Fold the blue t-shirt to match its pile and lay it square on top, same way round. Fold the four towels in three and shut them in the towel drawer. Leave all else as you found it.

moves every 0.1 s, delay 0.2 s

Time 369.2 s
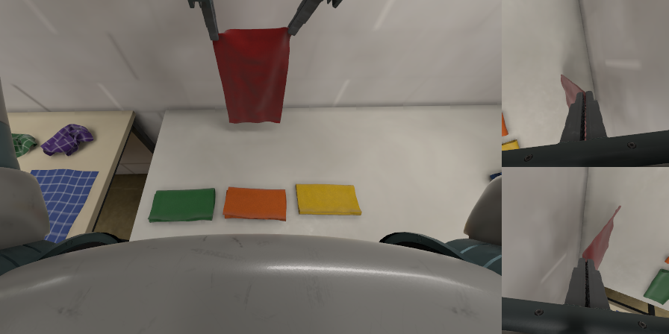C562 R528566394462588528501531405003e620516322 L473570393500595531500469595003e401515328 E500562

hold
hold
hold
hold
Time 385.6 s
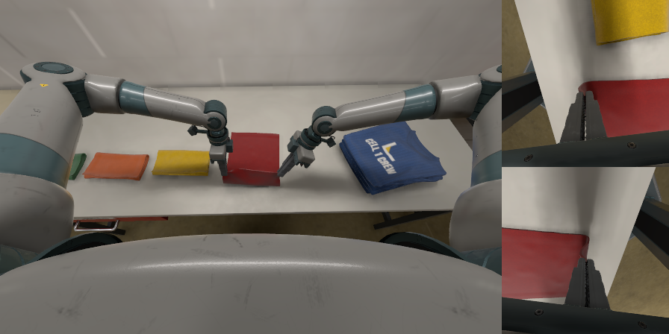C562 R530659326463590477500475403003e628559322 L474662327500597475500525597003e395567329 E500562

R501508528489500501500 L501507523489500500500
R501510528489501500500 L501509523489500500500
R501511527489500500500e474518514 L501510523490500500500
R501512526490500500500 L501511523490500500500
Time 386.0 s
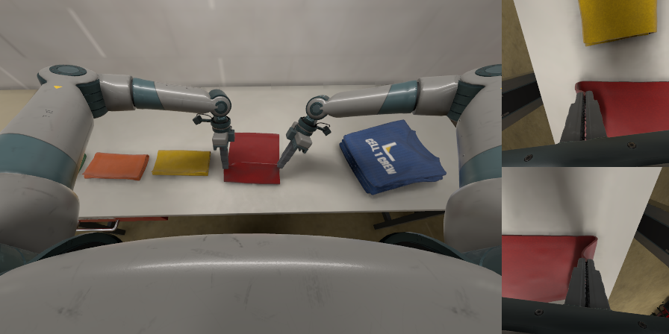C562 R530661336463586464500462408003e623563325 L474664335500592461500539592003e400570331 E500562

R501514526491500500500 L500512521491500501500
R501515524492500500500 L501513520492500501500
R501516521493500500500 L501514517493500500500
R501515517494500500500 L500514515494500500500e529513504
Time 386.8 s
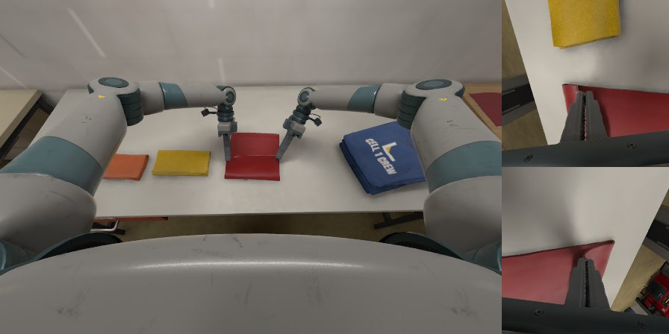C562 R531671351463577448501445417003e606576331 L475673348500583444500556583003e416579334 E500562

R500507503 L500505503
R500505502 L500504501499500501500
R500502500500500499500
hold
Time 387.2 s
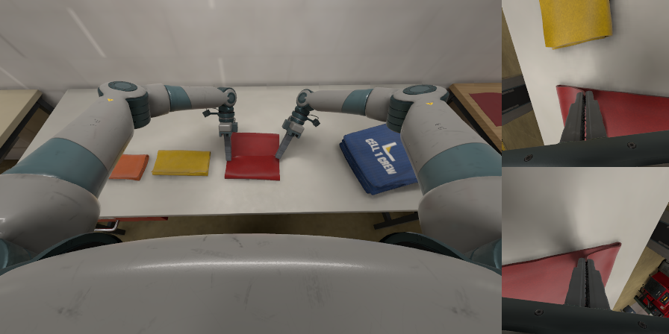C562 R531675354463576447500443418003e602579331 L475675350500582443500557582003e420582334 E500562

hold
L499499499
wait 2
R500499499500500500522 L499499499500500500521
hold
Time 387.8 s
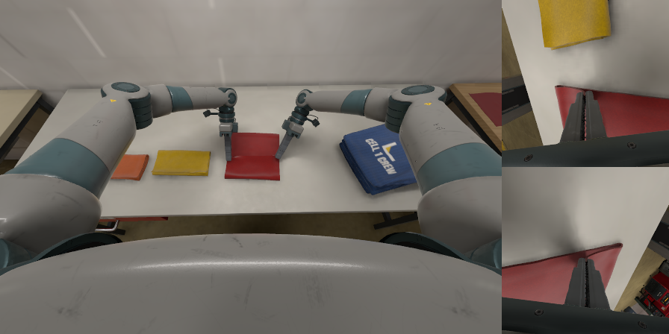C562 R531675354463576447500443418003e601580332 L475676350500582443499557582003e421582334 E500562

hold
hold
hold
hold
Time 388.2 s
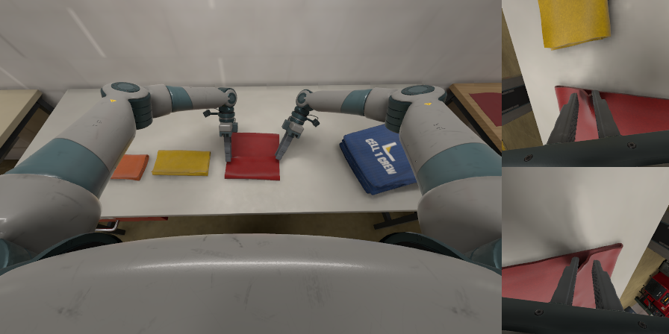C562 R531675354463576447500443418025e601580332 L475676350500582443499557582024e421582334 E500562

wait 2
R500498500 L500498500
R502497502 L500497503
R504495505 L500495507
R506492508 L500492509
R507490509e494494505 L500489510
R507487509 L500486510
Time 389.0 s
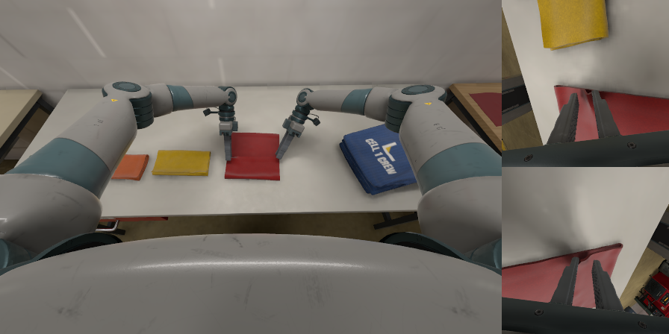C562 R532675355463576447500443418025e601580332 L475675352500582443499557582024e422582334 E500562

R506483507500500500500 L500483510
R505479506 L500480508
R503481507501500499500 L500481509502500500500
R501486509505499497500 L500486510505501499500
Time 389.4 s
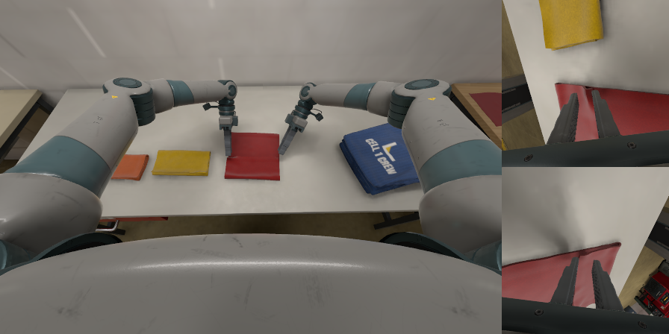C562 R534670358463576447500443418025e601577333 L475671356500582443499557582024e424580335 E500562

R499493512509499494503 L501492514509501499503
R497497516512498492500 L501496519512501499500
R497498520514498490500 L502497522515501499500e495486503
R497499521516498490500 L503498524516501499500
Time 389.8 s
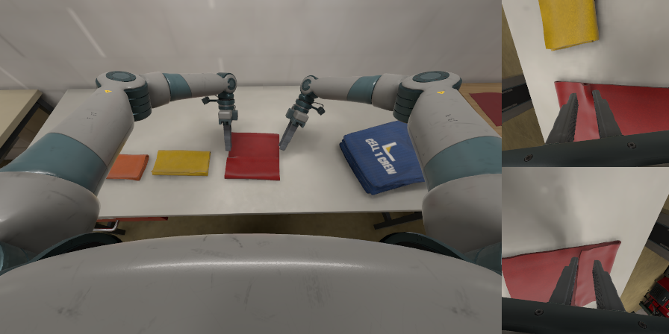C562 R534666362466581452499448414028e602572333 L475667360500586448500552585027e422576336 E500562

R497498522516498489500 L503498524517501499500
R497498522517498489500e487478509 L503498525517501499500
R497499524516498489505e482479510 L503499526517501499505
R496501527517498490500 L504501531517502499500
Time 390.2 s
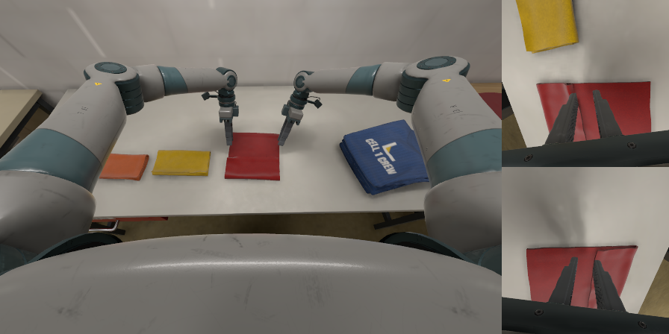C562 R533666369478591466496465407028e600566336 L476666368500594465502535594027e419572337 E500562

R496504529516498490500 L504504533517502499500
R497507530516498490500 L504507534516501499500
R497509527514499491503 L504509531515501499503
R497509524512499492500 L504509527513501499500e507501501
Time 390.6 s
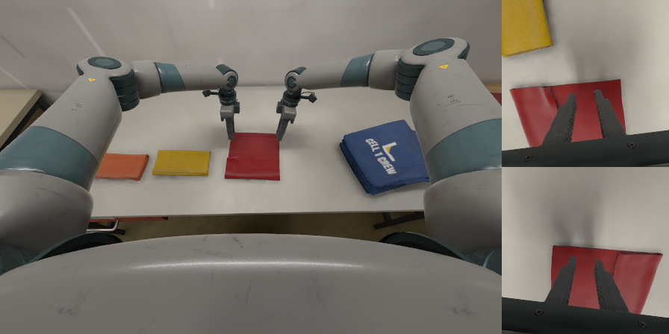C562 R532667379489598484495483402033e595559339 L477667379500599483504517599032e418569337 E500562

R497508517509499494500 L503508520510501500500e508502501
R498505512507499496500 L502505514507500500500
R500503506 L501503508504500500500
hold
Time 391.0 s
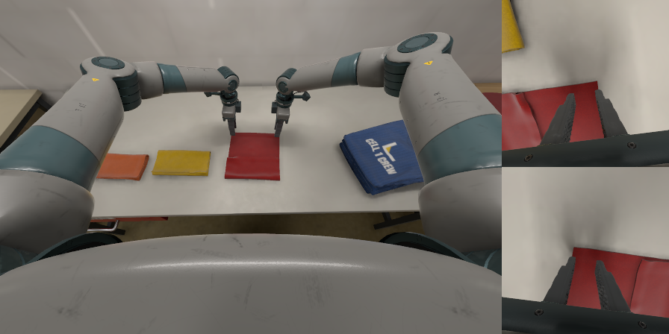C562 R531671386498600497495497400036e588558341 L478670388500600497505503600035e419569337 E500562

R500499500501500499500
hold
hold
hold
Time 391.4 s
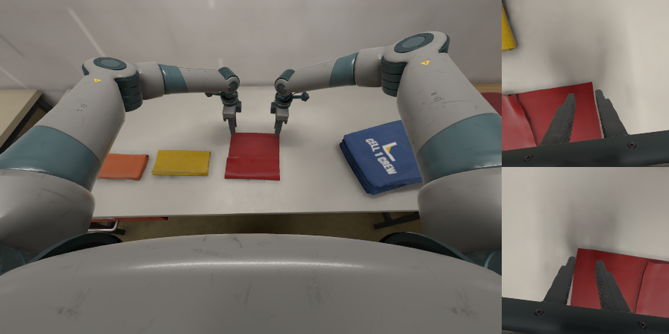C562 R531671388499600500496500400036e587558341 L478671390500600499505501600035e420569337 E500562

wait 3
R501499499
hold
hold
R500505499e494506501 L500504499
R500511499e492510501 L500510499
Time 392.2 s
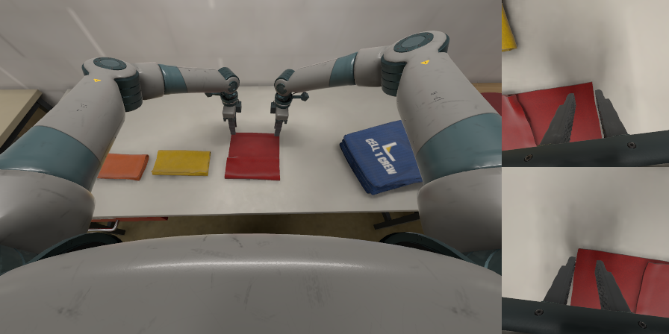C562 R531671388500600500496500400036e587558341 L478671390500600499505501600035e420569337 E500562

R499517498e490515501 L500517499501499500500
R499518499e491516500 L500518500
R500515499 L501516499
R500511499 L501511498
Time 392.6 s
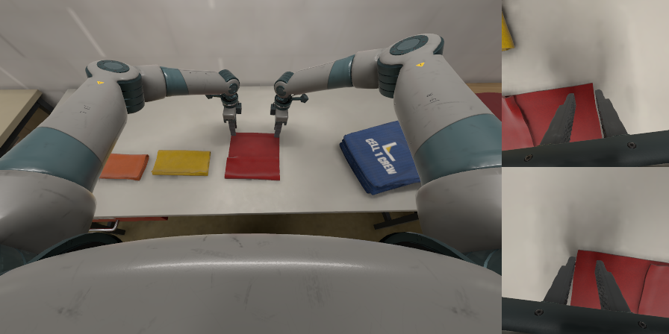C562 R531674388500600500496500400036e585560341 L478674390500600499504500600035e421571337 E500562

hold
R500502499 L500501499
hold
hold
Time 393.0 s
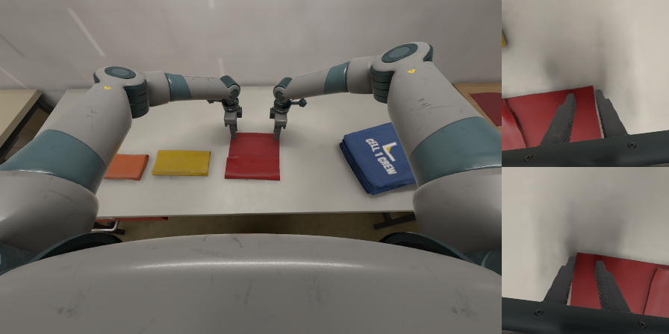C562 R531679388500600500496500400036e584563341 L479679390500600500504500600035e422574336 E500562

R500499499 L500500499
R500500499 L500501499
R500502499 L500502499
R500503499 L500502499
R500503499 L500503499
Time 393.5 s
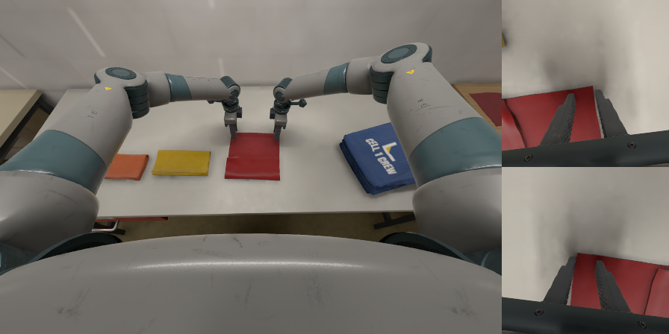C562 R531679388500600500496500400036e584563341 L479679390500600500504500600035e422575336 E500562

R500502498 L499503499
R500502498 L499503499
L499503499
R500502499
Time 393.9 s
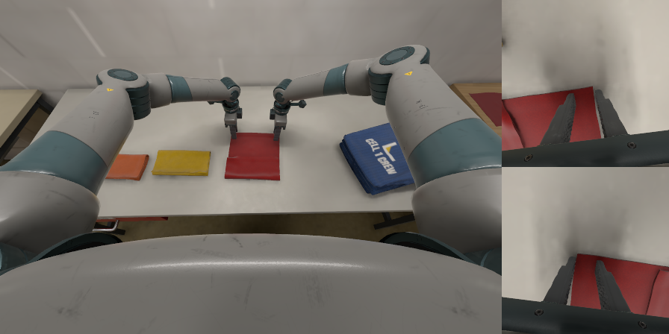C562 R531680388500600500496500400036e584564341 L479680390500600500504500600036e423575336 E500562

hold
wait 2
R500502498
hold
R500502498500500500495 L500502498501500500494
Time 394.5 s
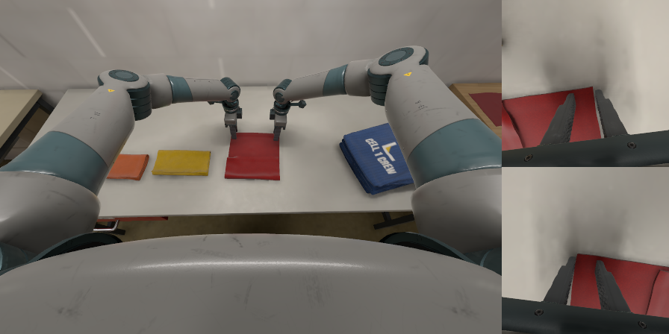C562 R531681389500600500496500400036e583565341 L479681390500600500504500600036e423576337 E500562

hold
L499502499
R500502499 L499503499500500500500
R500502499500500500495 L499502499500500500496
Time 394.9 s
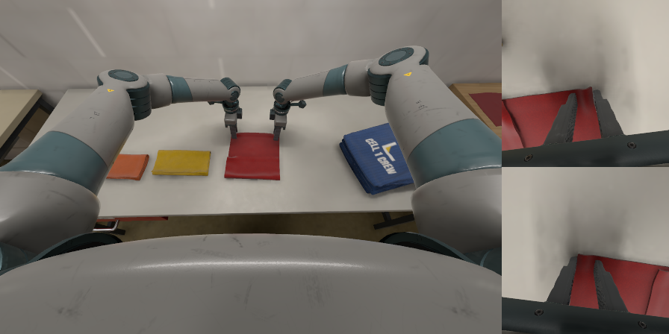C562 R531681389500600500496500400031e584565341 L479681390500600500504500600030e423576337 E500562

hold
hold
hold
R500502499500500500496 L499503499500500500495
hold
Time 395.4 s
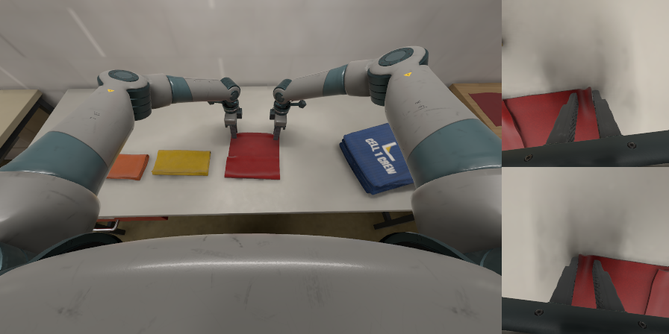C562 R531681389500600500496500400026e583565341 L479681390500600500504500600026e423576337 E500562

L499502499
hold
R500502499500500500495 L499502499501500500496
hold
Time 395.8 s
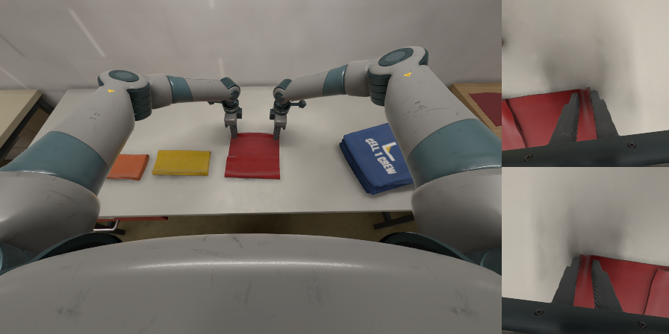C562 R531681389499600500496500400022e583565341 L479681390500600500504500600021e423576337 E500562

hold
L499503499
R501502498500500499495 L499503499500500500495
hold
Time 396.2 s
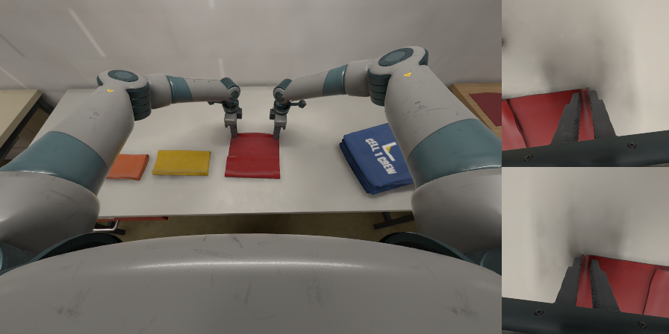C562 R531681389499600500496500400018e583565341 L479681390501600500504500600017e423576337 E500562

L499502500
R500502498500500500500
R500502498500500500495 L499502499501499501494
hold
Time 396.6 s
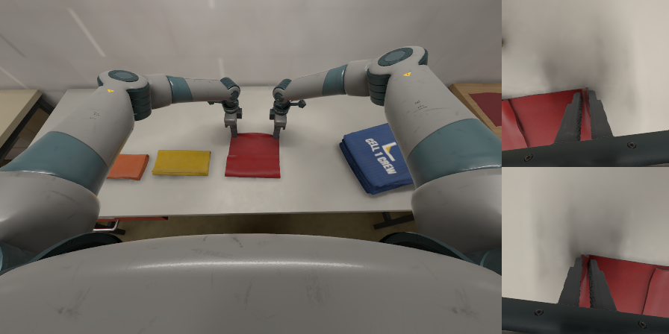C562 R531681389500600500496500400013e583565341 L479681390501600500504500600013e423576337 E500562

hold
L499503499500500500500
hold
hold
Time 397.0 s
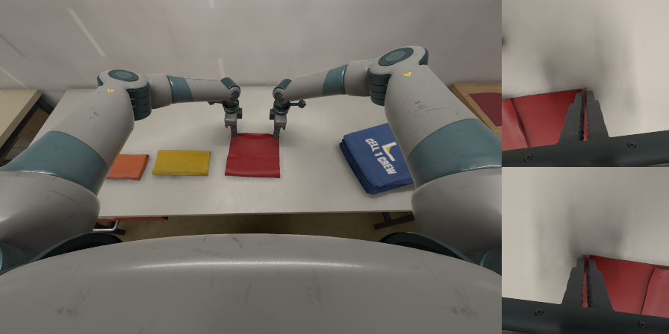C562 R531681389500600500496500400007e583565341 L479681390500600501503499600006e423576337 E500562

R501503498 L499502499
hold
hold
R501502498
L499503499
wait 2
L499502498
R501503498
hold
L499503499
R501502498
hold
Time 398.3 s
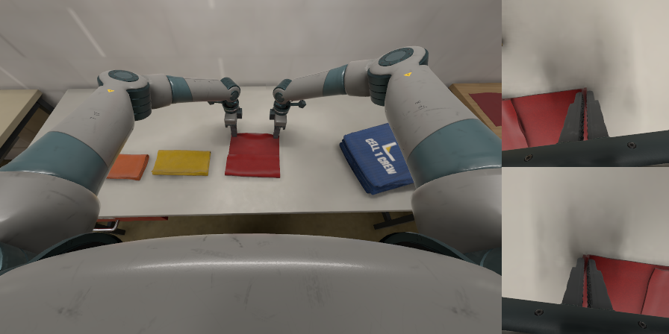C562 R531681389500600500496500400007e583565341 L479681390500600500504500600006e423576337 E500562

hold
hold
R501503498 L499502499
hold
hold
R501502498
L499503498
hold
hold
R501503498 L499502499
hold
R501502498
L499503499
hold
hold
R501503498
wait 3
R501502498
hold
hold
R501503498 L499502499
hold
hold
R501502498
hold
hold
L499503499
hold
R501503498
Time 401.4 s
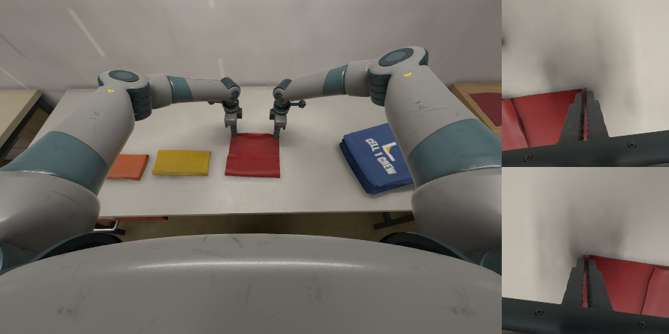C562 R531681389500600500496500400007e584565341 L479681390500600500504500600006e423576337 E500562

L499502498
hold
R501502498
L499503499
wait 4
L499501498501500500500
R501500497501500500500 L499499498
R500496496503500500500 L499496496503500500500
R500492494504500499500 L499492495504500500500
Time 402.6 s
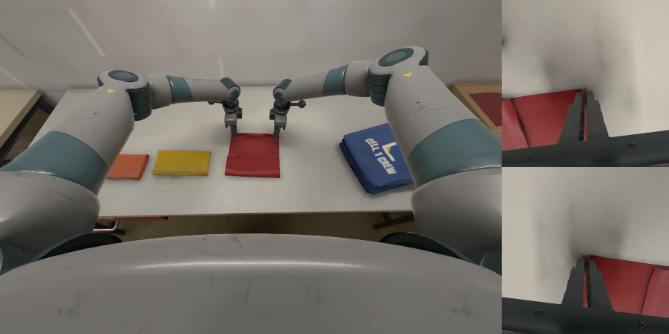C562 R531681389500600500496500400007e584565341 L479681390500600501504499600006e423576337 E500562

R500487492505500499500 L499487492506500500500
R500483490507500499500e513487498 L500482490507500500500
R500479488508500500500e519488496 L499479488508500499500
R499477485509500500500e519487496 L500477485509500499500
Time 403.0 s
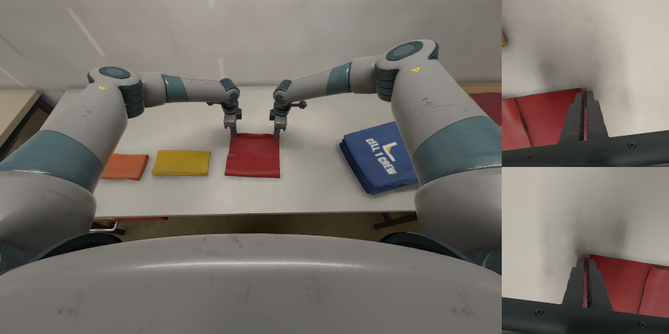C562 R531678387500600505496505400007e586561341 L478678388500600505504495600006e419574336 E500562

R499475482509500500500 L499476481509500499500
R498475479509500500500 L499475479509500499500
R498476476509500499495 L498476476509500499500
R498479473509500499500 L498478474509500500500
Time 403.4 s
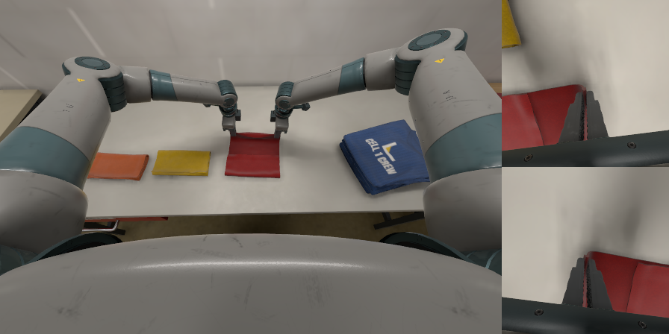C562 R531671382500599515496515401006e592556340 L478671384501599516504484599006e411568335 E500562

R499483471509500499500 L498483471508500500500e484490496
R498487470508500499500 L498486470508500500500e486493496
R498489469508500499500 L499490468508500499500e489497496
R498492468508500500500 L498493467508500500500e488503495
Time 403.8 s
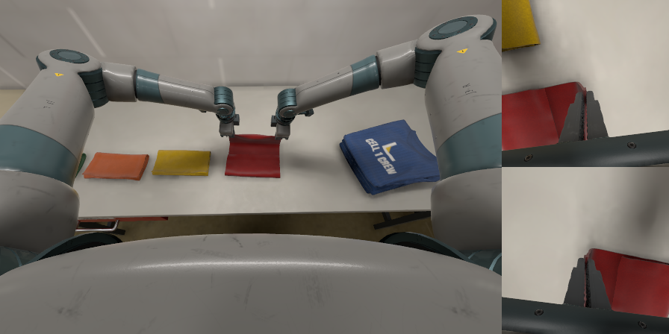C562 R531664373501597526496526403004e597550339 L478664375501596527503473596006e404563334 E500562

R498495467508500500500 L498496467508500500500e491508495
R498499467508500500500 L498499467508500500500e492511495
R498502468509500499500 L498503468508500500500
R498506468509500499500 L498506468508500499500
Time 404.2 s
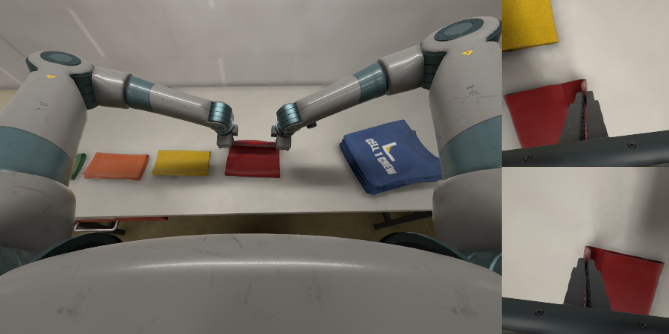C562 R530662363501594535496535406004e600551338 L478662365501593536503464593005e400563332 E500562

R498510468509500499500 L498510468508500499500
R498512469508500500500e497534497 L498512469508500500500
R498514471508500500500e500541494 L499514471507500500500
R498515473508500500500e499542493 L499515473507500500500
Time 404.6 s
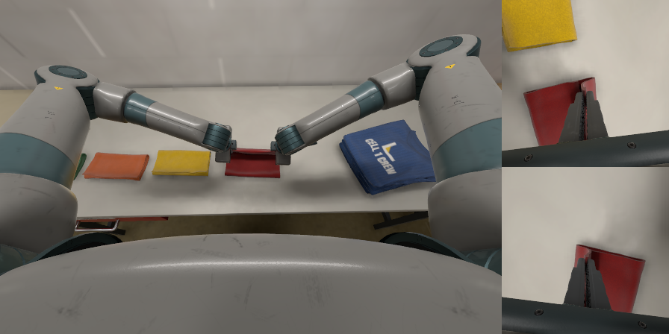C562 R530664352502590544497544410004e599557338 L477664354502590544503456590005e398569330 E500562

R499515476507500500500 L499515476507500499500
R499514479507500499500 L499515479506500499500
R499513483506500499500e496530494 L499514482506500500500
R498512485505500499500e498529493 L499512485505500500500
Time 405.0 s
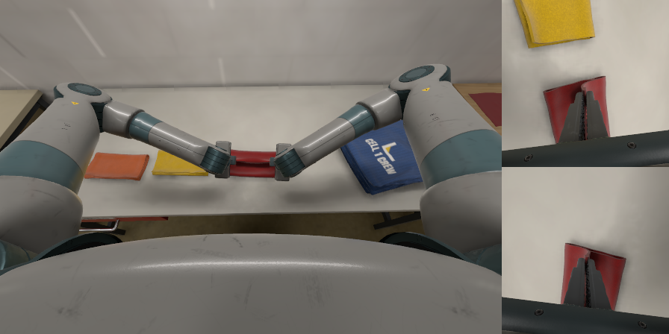C562 R529669344501586551497551414004e599571336 L477669346502586552503448586005e398579328 E500562

R499510488504500500500e501527491 L500509488504500500500
R499508490e503523491 L500507490503500500500
R500505493503500500500 L500505493
R500503495 L499504495502500500500
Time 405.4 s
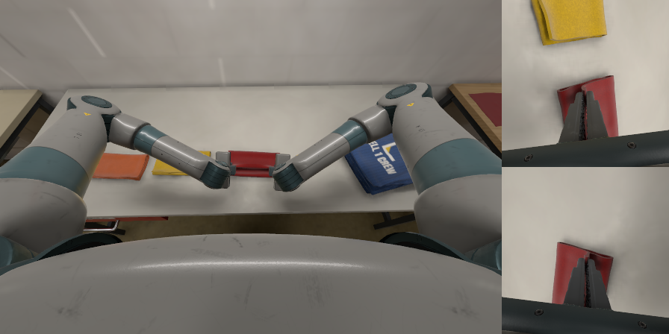C562 R529673339502583555497555417004e597580333 L477673341503583556503444583005e400586326 E500562

hold
hold
L500499499
hold
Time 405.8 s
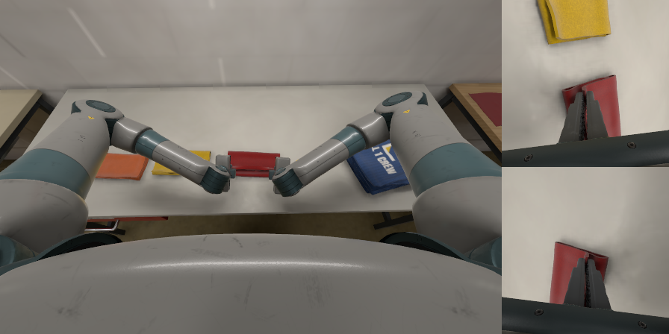C562 R529674338502582557497557418004e598585332 L477675340503582558503442582005e400588325 E500562

hold
hold
R500499499501500500520 L500499499500500500519
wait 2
R500500499500500500500
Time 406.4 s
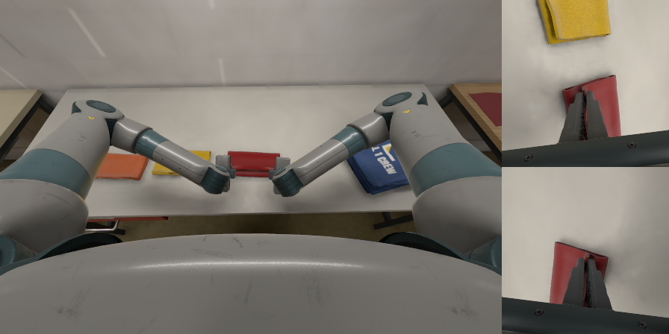C562 R529674338502582557497557418019e598585332 L477675340502582558503442582008e400588325 E500562

hold
hold
hold
hold
R500498499
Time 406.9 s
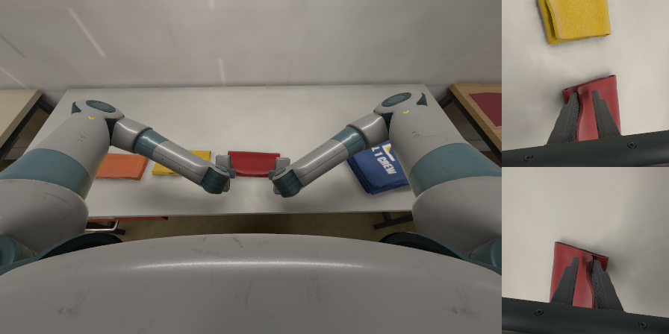C562 R529675338502582557497557418024e598585332 L477675340502582558503442582024e400588325 E500562

R500497496 L500498496
R500496492 L499496492
R500494488 L499494488e501498501
R499492486 L499491486
R499489486 L500488486
R499486486 L500486487
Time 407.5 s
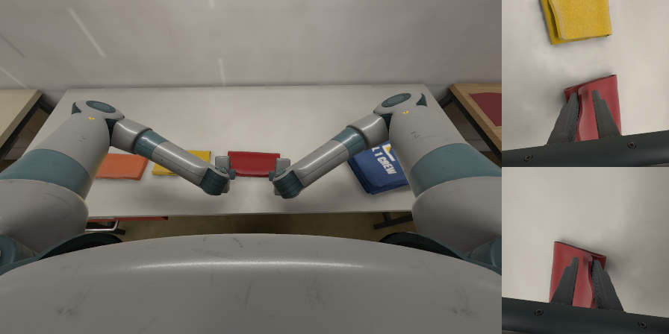C562 R529674336502582557497557418024e598585331 L476674338502582558503442582024e400589325 E500562

R499482488 L500482488
R500479490500500500505 L498479490500500500503
R503478493497499500500 L491479492501500500500
R507480497494499500506e513475504 L482480495503499500504
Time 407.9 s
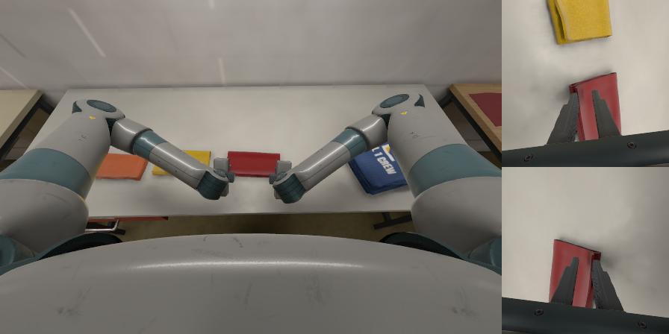C562 R529670332502582557497557418024e597586332 L476670334503582558503442582024e401588325 E500562

R509480500492498500500 L475481497504498500500
R510481500491498500504 L472481497505497500504e478488494
R509482500492498500500 L473481498505497500500e479487494
R509484500492498501500 L476483497504498501500e481489494
